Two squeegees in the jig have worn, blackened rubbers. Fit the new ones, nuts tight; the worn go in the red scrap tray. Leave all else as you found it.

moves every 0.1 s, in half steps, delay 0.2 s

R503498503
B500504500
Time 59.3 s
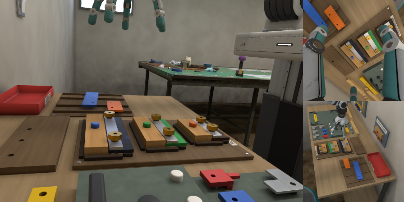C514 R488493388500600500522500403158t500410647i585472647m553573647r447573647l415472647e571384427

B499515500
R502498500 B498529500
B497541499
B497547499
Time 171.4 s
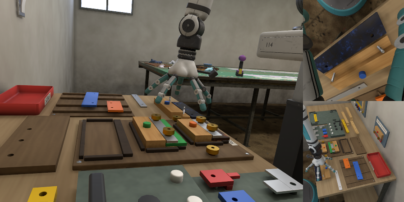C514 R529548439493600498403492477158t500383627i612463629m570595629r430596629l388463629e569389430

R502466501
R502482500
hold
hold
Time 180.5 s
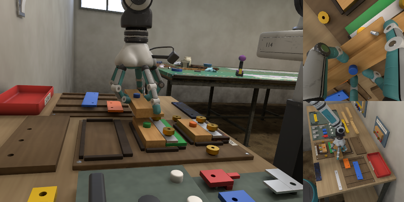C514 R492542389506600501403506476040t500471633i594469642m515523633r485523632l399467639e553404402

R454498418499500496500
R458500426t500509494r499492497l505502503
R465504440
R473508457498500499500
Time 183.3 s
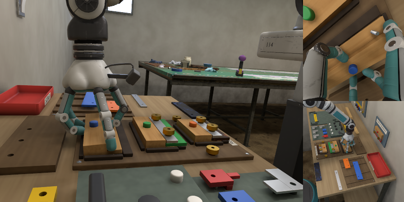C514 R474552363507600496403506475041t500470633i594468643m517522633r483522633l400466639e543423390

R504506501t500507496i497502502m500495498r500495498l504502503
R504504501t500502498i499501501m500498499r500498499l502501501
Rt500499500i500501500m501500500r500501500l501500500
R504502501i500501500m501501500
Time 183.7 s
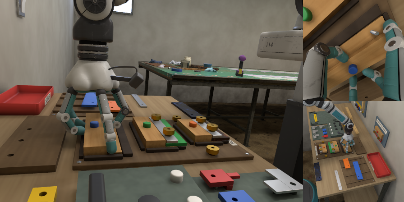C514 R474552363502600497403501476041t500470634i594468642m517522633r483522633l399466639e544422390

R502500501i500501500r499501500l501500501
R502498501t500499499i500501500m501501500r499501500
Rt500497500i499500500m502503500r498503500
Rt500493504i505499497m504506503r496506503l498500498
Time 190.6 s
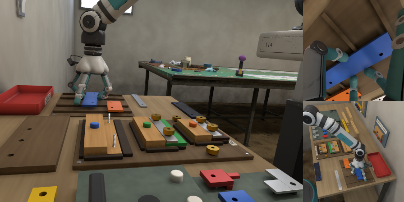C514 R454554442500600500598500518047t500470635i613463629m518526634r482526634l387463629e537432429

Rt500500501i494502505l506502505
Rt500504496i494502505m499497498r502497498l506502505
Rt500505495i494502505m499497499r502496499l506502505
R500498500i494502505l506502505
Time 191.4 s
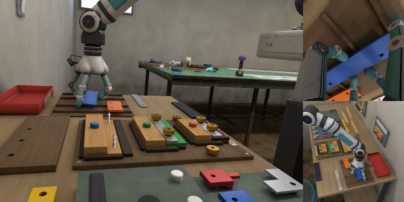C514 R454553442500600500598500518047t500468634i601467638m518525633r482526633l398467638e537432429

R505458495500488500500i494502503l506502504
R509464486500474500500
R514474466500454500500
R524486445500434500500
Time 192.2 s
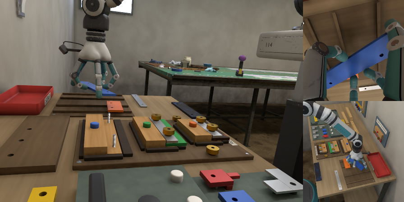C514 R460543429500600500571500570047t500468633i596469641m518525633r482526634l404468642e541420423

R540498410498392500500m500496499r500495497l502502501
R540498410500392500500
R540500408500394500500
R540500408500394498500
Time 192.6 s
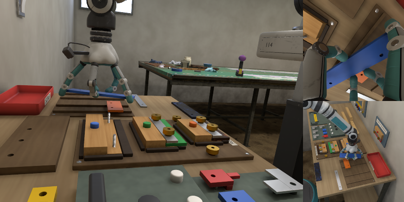C514 R469543406500600500489499599047t500468634i596468641m518525633r482526633l404468642e545412411

R538498411500394498500
R538500411498394499500
R538500411498394499500
R539498413498396500500
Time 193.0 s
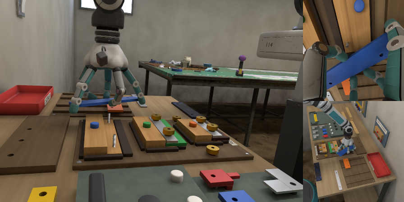C514 R477544386500600500421500561047t500468634i596468641m518525633r482526633l404468641e549410401

R534498420500404500500
R531500433500418500500
R523504451498440499500
R515504468498462499500
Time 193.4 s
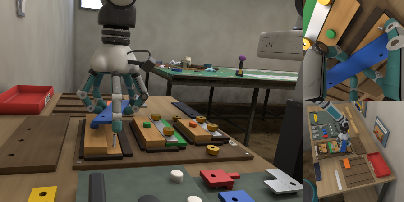C514 R484544368500600501400500495047t500468634i596468641m518525633r482526633l404468641e552409392

R507502486500482500500
R503500497500494500500
R502498501
hold
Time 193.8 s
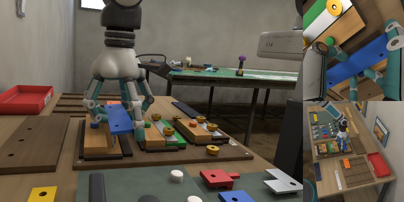C514 R486545363500600500403500476047t500468634i596468641m518525633r482526633l404468641e552409390

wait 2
R501496504
hold
R501498504
R501498504
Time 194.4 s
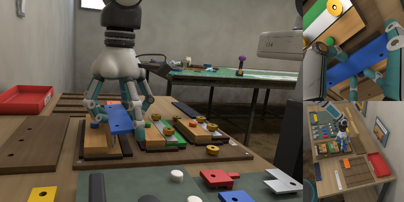C514 R486545364500600500403500477047t500468634i596468641m518525633r482526633l404468641e552409390

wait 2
R502500501500500502500
R502502501
R500502502
R500502502502502501500
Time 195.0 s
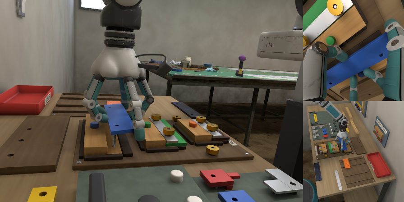C514 R486545364500600500403500477047t500468634i596468641m518525633r482526633l404468641e552409390

R500502500
R500502500
R499502502
R497502503
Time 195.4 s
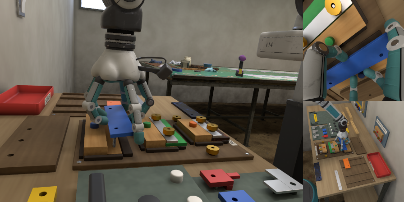C514 R486546363499600502403500477047t500468634i596468641m518525633r482526633l404468641e552410389

hold
R498502500
R500502502
R500504502
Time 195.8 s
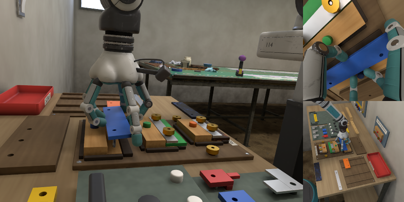C514 R485547363499600502403500477047t500468634i596468641m518525633r482526633l404468641e551411389

R502504501
R503506503
R505512503
R505512503
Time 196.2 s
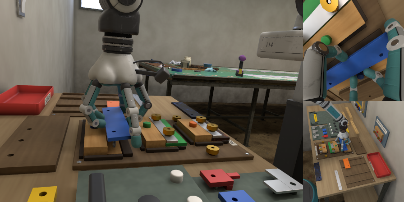C514 R485548363499600502403499477047t500468633i596468641m518525633r482526633l404468641e551411389

R502506501
hold
hold
Ri498501501m500498499r500496499
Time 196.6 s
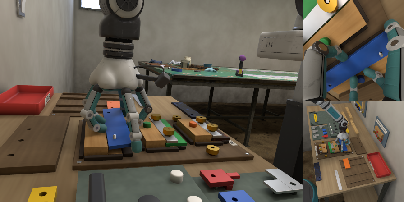C514 R485550363499600502403500478047t500468633i596469641m518525633r482526633l405468642e551413388

R500496502t500501500i499500500m500499500r500499500l501500500
Rt500500501i501500500m500501500r500501500l500499500
R501494504t500499501i500500501m501501500l499500500
R501492504t500499502i500500501r499501501l500501500
R502492501t500498502i499500500m501501500r499501502l500501500
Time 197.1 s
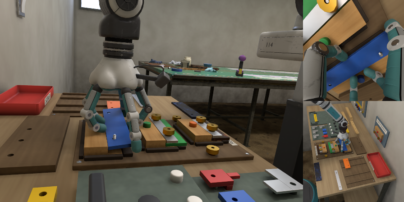C514 R485550363499600502403500478049t500467634i596468641m519525633r482526633l404467641e551412389

R502490501t500497504m502503503r497503505
R500486502t500495506i505498496m504506508r496505507l495500497
R500476502t500497504i511497493l489498493
R499466504i513496491m502503504l486497491
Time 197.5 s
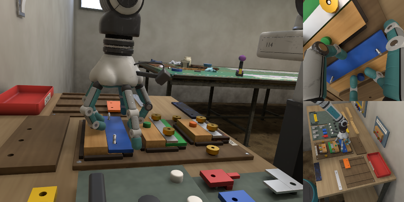C514 R485548363499600502403499477056t500463639i596468641m521528637r479529638l404468641e551411389

R492462508498498499500i511497492l488497492
R484464510t500500499l493498494
R487478507498498499500i505499496l497499497
Rt500499500l497499497
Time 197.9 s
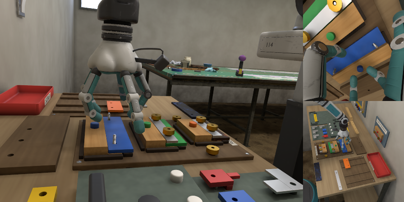C514 R484541364500600501403500477062t500462641i609465632m523532641r477532641l390464632e553408390

Ri502499498
hold
R502498508t500502498m499499498r501498498
R504498526t500505494m497496494r503495494l498499498
R505498546t500508492m495493492r505493492
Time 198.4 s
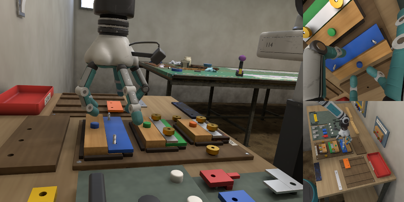C514 R483540364500600500403500476062t500462641i612463629m523531641r477532641l389464631e553408391

R508500568t500509494m497496494r503496494
R512500586m497496497r502496497
R514500595m497497499r502497499
R513500600t500497500m498497500r502497500
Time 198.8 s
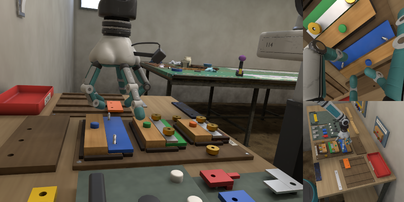C514 R484540376500600500403500476046t500471633i612463629m519526633r482526633l389464631e553405398

R514500603t500497500
R514500603t500499500
R514500603t500502500
R514500602t500499500m499499499
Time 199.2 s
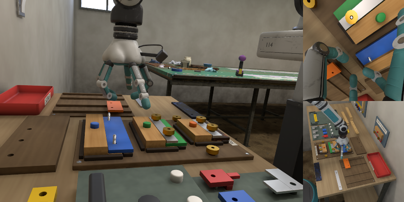C514 R486540397500600500403500476042t500470632i612463629m517523633r483523633l389464630e554401408

R514500602t500502500m499500500
R514500602
R514500603
R514500602
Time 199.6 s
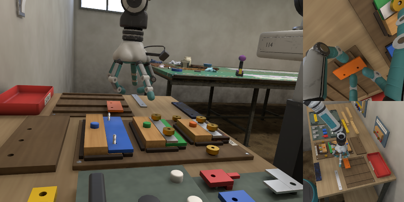C514 R489541416500600499403500476041t500470632i612463629m516522632r484522633l389464630e555400417

R514500602
R513500600
R512502594
R512504584
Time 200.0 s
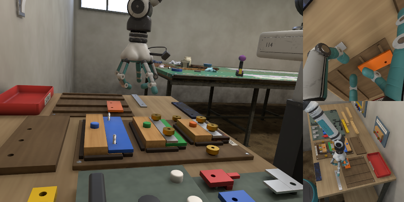C514 R492541441500600499403500476039t500473632i612463629m516523633r484522633l389464630e556400430

R509508566
R507514548
R505526528
R502534510
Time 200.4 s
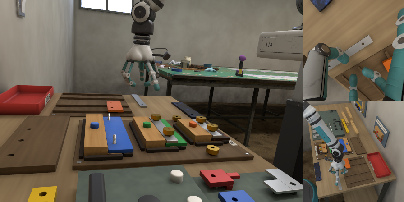C514 R494542456500600499403500476039t500473632i612463629m516523633r484522633l389464630e557402437

R502522501500500502500
hold
hold
hold
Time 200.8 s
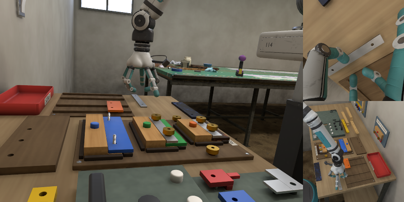C514 R494548460500600500403500476039t500473632i612463629m516523633r484522633l389464630e554405439

hold
hold
R501498498
hold
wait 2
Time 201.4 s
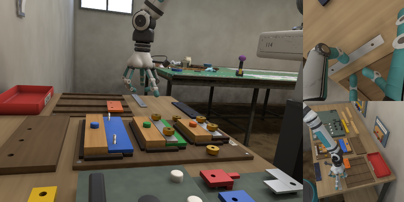C514 R494548460499600500403499476039t500473632i612463629m516523633r484522633l389464630e554405439

R502512501
R500526502
R500534502
R500532502
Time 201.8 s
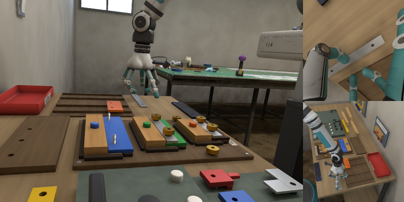C514 R494550460500600500403499476039t500473632i612463629m516523633r484522633l389464630e554406439

R502528501502500500500
R504522501
R502512500
hold
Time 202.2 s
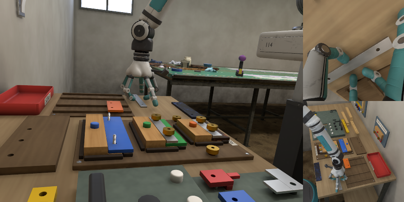C514 R494557460500600500403500476039t500473632i612463629m516523633r484522633l389464630e550411441

hold
Rt500501500m499498500r501499500
R502498500t500505500m497495500r503496500
Rt500508500m495493500r505493500
Rt500510500m494491500r506491500
Rt500511501m494491500r507491500
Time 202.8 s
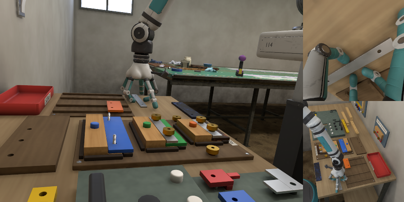C514 R494558460500600501403500476036t500474632i612463629m515521633r484521633l389464630e550412441

Rt500499499i500500501m500499498r500500498
Rt500501496i497501503m499498496r500499496l502501502
Ri494502505l505502504
R502498500t500505498i494502505m498495498r502496499l506502505
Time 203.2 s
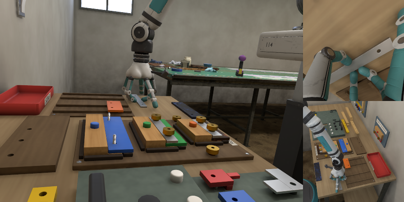C514 R494557460500600501403500476023t500481635i613463629m511516635r489517635l389464630e550412441

R502486500i494502505l506502505
R502474500i494502505l506502505
R502462500i494502505m498495497r501496498l506502505
R502456500t500505497i494502504l503501502
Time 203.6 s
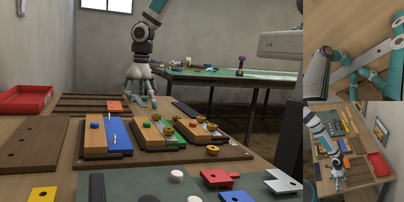C514 R494556460500600501403500476023t500480633i606465635m511516633r489516633l395466636e551410440

R502452500i494502504
R503452495
R501460477i495502503m499495497r500496498
R498472455
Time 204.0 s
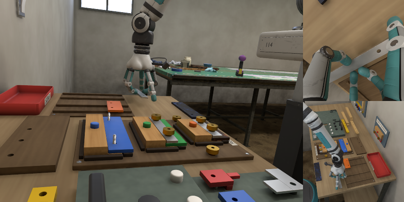C514 R494547460500600501403500476023t500480634i599468640m510516633r489516633l401468641e555404439

R494484430
R491492412
R492498399
R493500395
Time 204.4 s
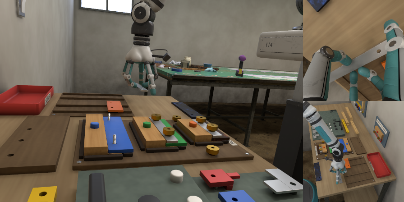C514 R493542449500600501403500476023t500480634i595469642m510516633r489516633l403468642e556401431

R491500393498500500500
R491498391t500505496i498500501m500495498r499496498
R491498391
R491500393
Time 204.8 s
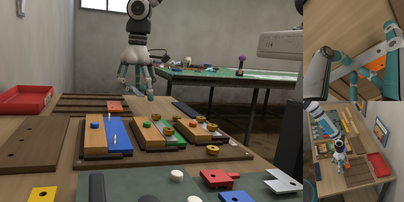C514 R491543426500600501403500476023t500480634i595469642m510516633r489516633l403468642e554401419

R491500393
R493500393
R491498393
R491498393
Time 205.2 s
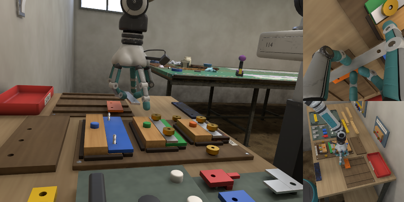C514 R488543402500600501403500476023t500479634i593469643m510515633r489515633l403468642e553402407

R490498396
R492500399
R494500413
R495500429
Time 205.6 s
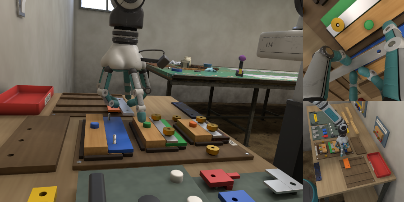C514 R486543381500600501403500476023t500479634i593469643m510515633r489515633l403468642e553405399

R496502450
R498504467
R499502486
hold
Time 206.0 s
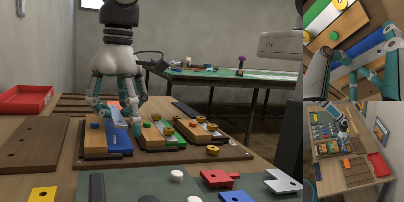C514 R484544364500600501403500476023t500479634i593469643m510515633r489515633l403468642e552410390

hold
Rt500506495m501495498r499497499
hold
hold
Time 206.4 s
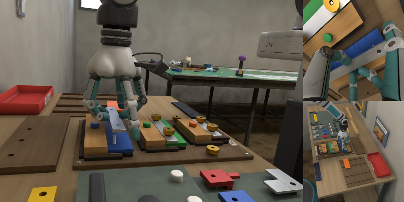C514 R484544363500600500403500476023t500480633i593469643m510515633r489515633l403468642e552410390

hold
R501498504
hold
hold
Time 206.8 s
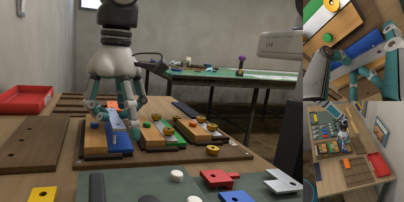C514 R484544363500600500403500476023t500480633i593469643m511515634r488516633l403468642e552410390

hold
R500498502504500501500
R500500502509500502500
R500502502511500504500
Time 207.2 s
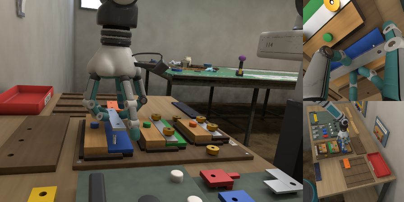C514 R484544363500600501403500476023t500480633i593469643m511515634r488516633l403468642e552410389

R500502502509500504500
R500502502
R500502502502500500500
R500502502
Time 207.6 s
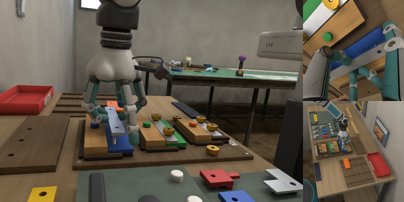C514 R484545363498600507403500476023t500480633i593469643m511515634r488516633l403468642e552411388

R498502500
R498502500
R499502502
R500502502
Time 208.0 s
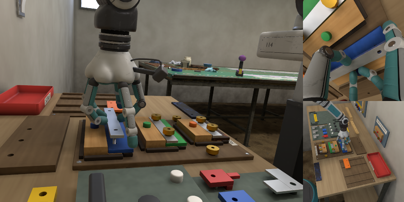C514 R483546363498600508403500476023t500480633i593469643m511515634r488516633l403468642e552412387

R500502502
R502502501
R502504501
R503506503
